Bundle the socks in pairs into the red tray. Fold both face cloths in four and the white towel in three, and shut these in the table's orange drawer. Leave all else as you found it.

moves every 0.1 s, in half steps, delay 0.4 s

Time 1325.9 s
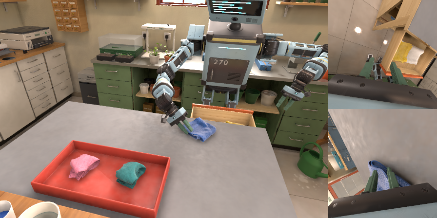C530 R538663468565568466439573531026e506613563 L683649517463593495407463505046e759578569

hold
R498502500500500500492
R496504501500500500483
R496506503
R496504503500500500489
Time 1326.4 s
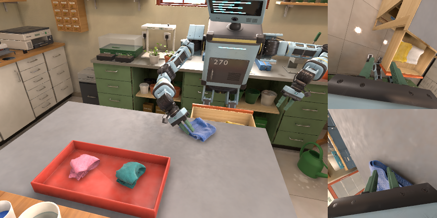C530 R539663468565568466439573531026e507613562 L683649517463593495407463505046e759578569

R496504503
R496504501
hold
hold
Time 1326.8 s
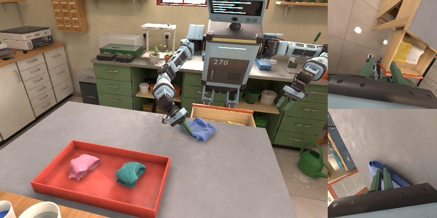C530 R539664468565568466439573531008e507614562 L683649517463593495407463505046e759578569

hold
R495498507500502500500
R492496512500504500500
R489494516500506500500
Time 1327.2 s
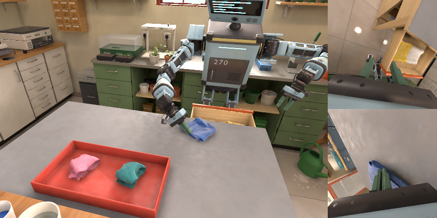C530 R538665468565568466439573531003e507614563 L683649517463593495407463505046e759578569

R489492516500506500500
R489494516500506500500
R489496516500508500500
R489498516500508498500
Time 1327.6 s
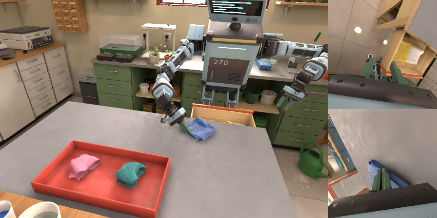C530 R537664470564568464440573533003e504614566 L683649517463593495407463505046e759578569

R489500518500508498500e476498525
R489502518500508500500
R489500518500508500500
R487502519500508500500
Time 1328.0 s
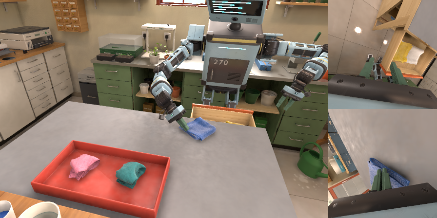C530 R535663474562569461442573536003e500615570 L683649517463593495407463505046e759578569

R487502517500510500500
R489502516502510500500
R491500516502508498500
R491502516500508498500
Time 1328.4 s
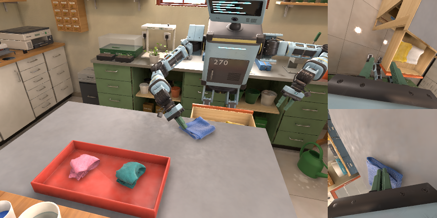C530 R532663477560568458444573539003e495614576 L683649517463593495407463505046e759578569

R492500512500506500500
R495500507500504500500
hold
hold
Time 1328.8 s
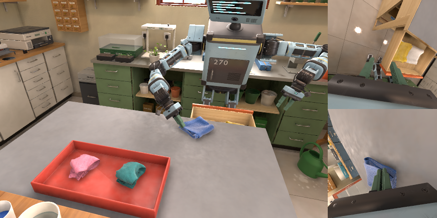C530 R530663481557568454447573543003e492614581 L683649517463593495407463505046e759578569

hold
hold
R494502503
R491504508500500500510
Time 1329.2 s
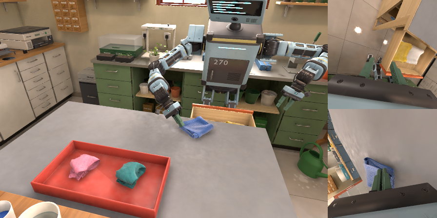C530 R529663482556568452448573544003e490614584 L683649517463593495407463505046e759578569

R493502507500500500504
R498500502500500500510
R502496498
R504494497500500500508
R502494498
R496494503
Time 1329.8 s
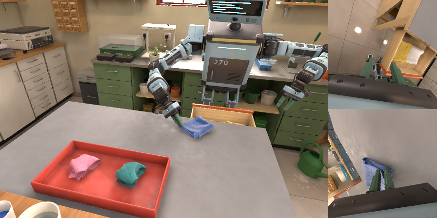C530 R528664483556568452448573544013e490614585 L683649517463593495407463505046e759578569

R487494509
R482494514
R483496516
R485496515500500500503
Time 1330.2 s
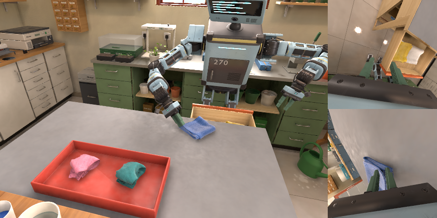C530 R529663483556568452448573544018e490614585 L683649517463593495407463505046e759578569

R490496512500500502500
R498494509500498502504
R501492506499496504500
R501492506497494507500
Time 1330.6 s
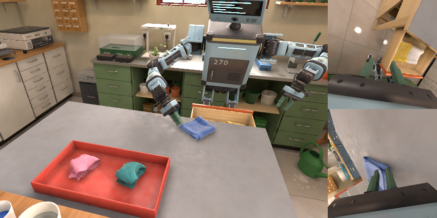C530 R526662485556568452448573544018e488613587 L683649517463593495407463505046e759578569

R501492506496492509500
R501492506496490511504
R503490506494488513500
R503490506495484515500
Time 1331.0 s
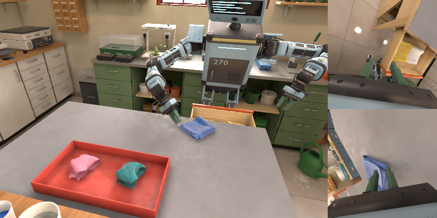C530 R524660487555569453446573543023e486612589 L683649517463593495407463505046e759578569

R503490506494482520500
R501490506494480520503
R503488506494478520500
R503488506492478522500
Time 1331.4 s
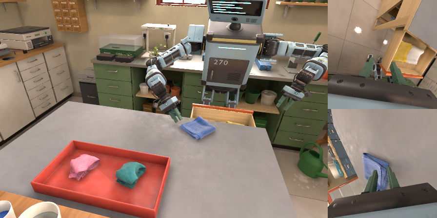C530 R525659489553572454438569536027e486610589 L683649517463593495407463505046e759578569

R503490506492476524500
R503488504494474523504
R503488504494472522500
R503488504494470523500e499482486
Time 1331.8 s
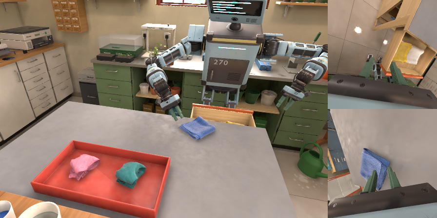C530 R525656490549577459424561523030e485608588 L683649517463593495407463505046e759578569

R503488506494470523500e499480486
R503486504494470523504
R503490504496470521500
R503490504496468521500
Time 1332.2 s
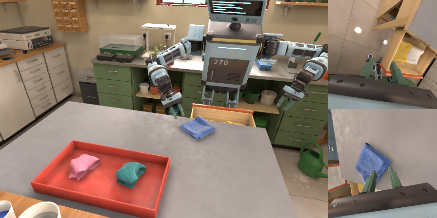C530 R526653491542583464411546501034e485604585 L683649517463593495407463505046e759578569

R503488504496468521500
R503488504498470521503
R503488504499470518500
R503490504499470516500
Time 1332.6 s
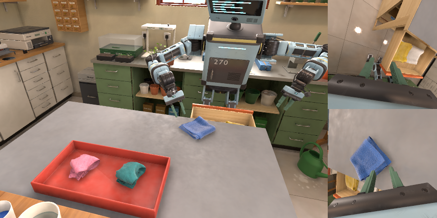C530 R526651492536588469407532482038e485602583 L683649517463593495407463505046e759578569

R503490504499472516500
R501490504499474516500
R503490504499476515500
R503494504500476512504
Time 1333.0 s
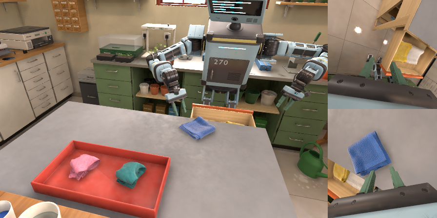C530 R527648492530592475410518460041e486600579 L683649517463593495407463505046e759578569

R503492504502478510500
R500494502502482510500
R500496502
hold
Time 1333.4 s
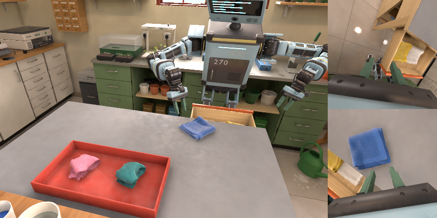C530 R527646493523595480419508442041e487598576 L683649517463593495407463505046e759578569

R500500500500500500500
hold
R500500500500498500500
R502502500498492502500
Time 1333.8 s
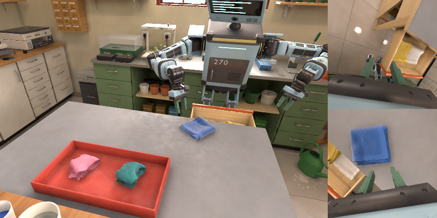C530 R528645494520597483426503432045e488597574 L683649517463593495407463505046e759578569

R506504499497484505503
R508506498497478507500
R508504498498476509500
R507504497498474509500
R508506498496474509500
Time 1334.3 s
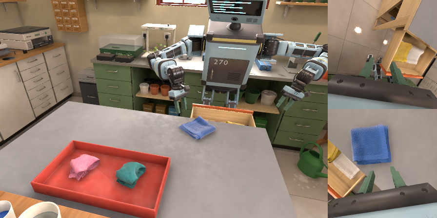C530 R528645494519597483428502431045e488597574 L683649517463593495407463505046e759578569

R508506498496474509500e502494491
R510506498498474509504
R510506498498472509500
R510506498498470509505
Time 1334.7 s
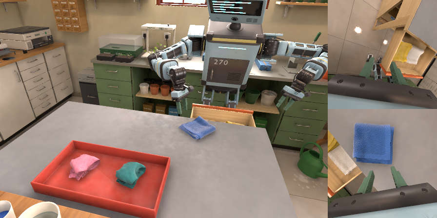C530 R530646493517597484441497419048e490597572 L683649517463593495407463505046e759578569

R508506498498470509500
R507506497498470509500
R507506497498470509500
R510508498498470509500
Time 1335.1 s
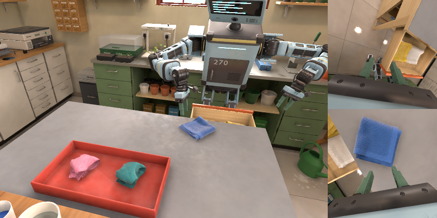C530 R532648493513598485462491408053e491596570 L683649517463593495407463505046e759578569

R510508498498470509500
R510508498498470509503
R507508497497470507500
R507508497499470506500
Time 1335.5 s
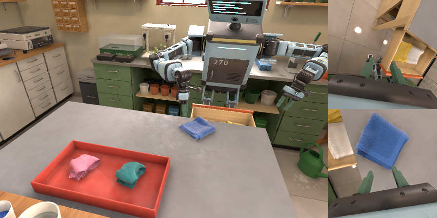C530 R533649492511598486482488402053e492596568 L683649517463593495407463505046e759578569

R506510499499470506500
R506510499497470505500
R506512499497468505500
R506512497496468503500e503496495
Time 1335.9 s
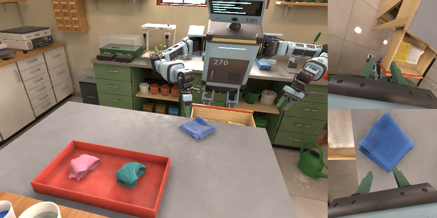C530 R535651492508599487505486401056e493596566 L683649517463593495407463505046e759578569

R506514497496466503500
R506516497496464503500
R506520499496466501500
R504518497496472501500
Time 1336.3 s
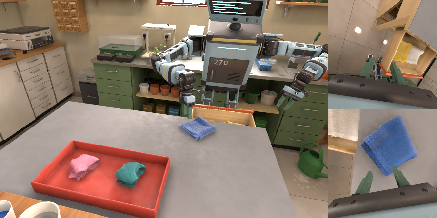C530 R536653492507599487528486405056e495597565 L683649517463593495407463505046e759578569

R502520498496482501500
R504520497498492500500
R504524499
R502524500
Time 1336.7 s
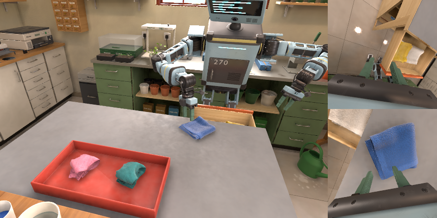C530 R538656491509599487552484416056e495597565 L683649517463593495407463505046e759578569

R500524500
R500518498
R502512500
hold
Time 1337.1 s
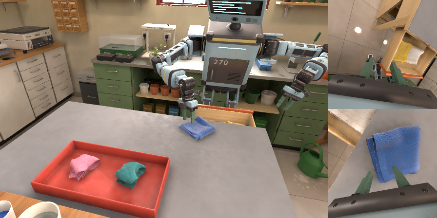C530 R538661490510598486559483421056e496599565 L683649517463593495407463505046e759578569

R500500500
hold
hold
hold
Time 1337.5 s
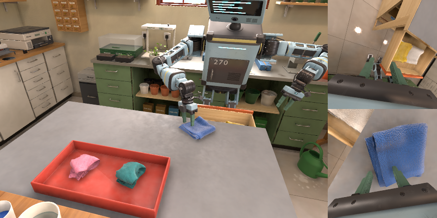C530 R538665490510598486558483421056e496601565 L683649517463593495407463505046e759578569

R500504500
R500508500
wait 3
R500504500
R500506500
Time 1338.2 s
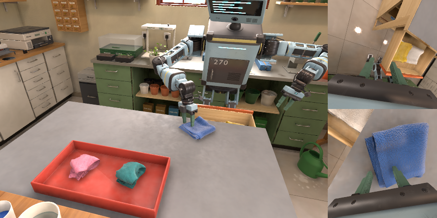C530 R538666490510598486558483421056e497601565 L683649517463593495407463505046e759578569

R500506500
hold
hold
hold
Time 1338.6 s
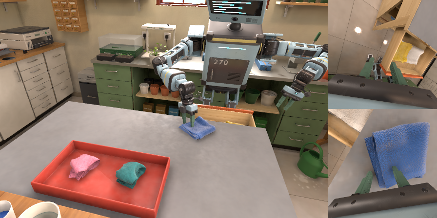C530 R538666490510598486558483421056e497602565 L683649517463593495407463505046e759578569

R500506500
R500508500
hold
R500504500
hold
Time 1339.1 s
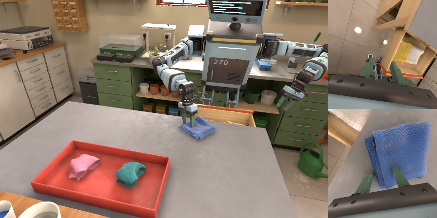C530 R538667490510598486558483421056e497602565 L683649517463593495407463505046e759578569

hold
R500504500502500500494
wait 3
R498506502500500500490
hold
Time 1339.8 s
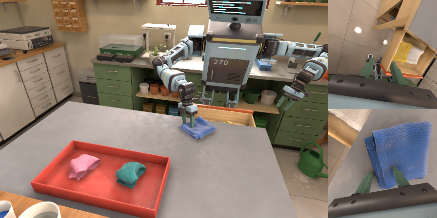C530 R539667490511598486558482421050e497602565 L683649517463593495407463505046e759578569

R497506505502500502500
hold
R496506503502500502490
hold
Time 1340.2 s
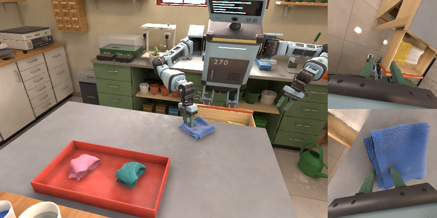C530 R539667490511598485558481421041e497602565 L683649517463593495407463505046e759578569

hold
hold
R497508505502500502490
hold
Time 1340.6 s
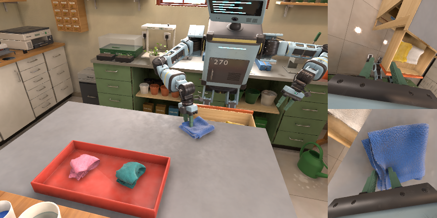C530 R539667490511598485558481421032e497602565 L683649517463593495407463505046e759578569

hold
hold
R495510505502500502490
hold
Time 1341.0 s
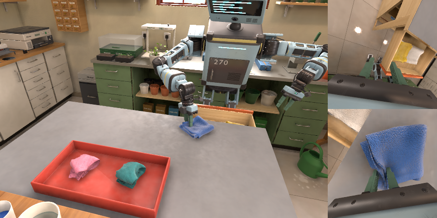C530 R539667490511598485558481421024e497602565 L683649517463593495407463505046e759578569

hold
R495510505
R495510505505500503491
hold
hold
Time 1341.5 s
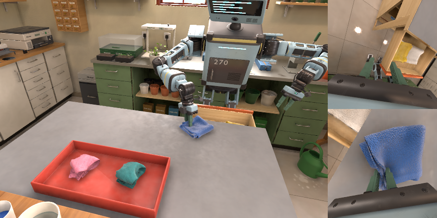C530 R539667490511598484558480421018e497602566 L683649517463593495407463505046e759578569

hold
R495512507502500502493
hold
R495512505504500501500
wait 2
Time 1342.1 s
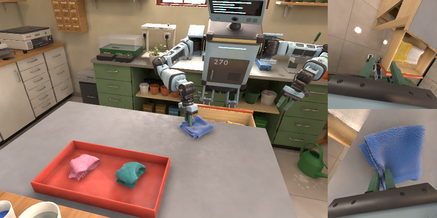C530 R539667490511598485559481421015e497602565 L683649517463593495407463505046e759578569

hold
R497504505505500503500
R497494505
R497484505507500505500
